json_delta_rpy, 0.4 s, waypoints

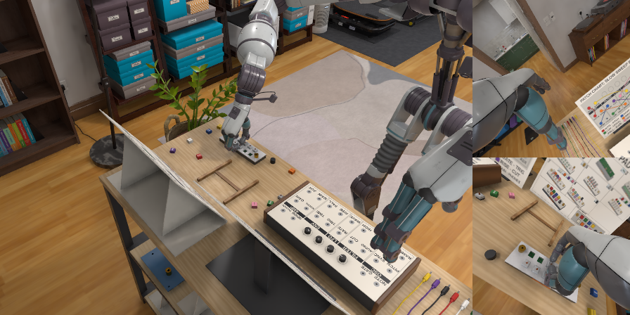R 619 -278 23, -12 -3 -99, 96 25 -13, 2, tips 25 41 133, 28 70 135, 9 56 79. L 771 487 483, 0 0 -100, -100 0 0, 119, tips 22 14 152, 30 -130 154, 6 -130 154. Base. Camera 1186 669 936, -38 -65 -66, -86 52 -1

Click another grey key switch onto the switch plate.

{"right": {"position": {"x": 0.3, "y": 0.4, "z": -0.2}, "grip": 0.02, "thumb": {"thumb_x": 0.0, "thumb_y": -1.0, "thumb_z": 0.0}, "index": {"index_x": -0.1, "index_y": 1.0, "index_z": 0.0}, "middle": {"middle_x": 0.0, "middle_y": -0.7, "middle_z": 0.6}}, "left": {"position": {"x": -0.1, "y": 0.1, "z": -0.2}}, "base": {"forward": 0.0, "left": 0.1, "turn_left": 0.0}}
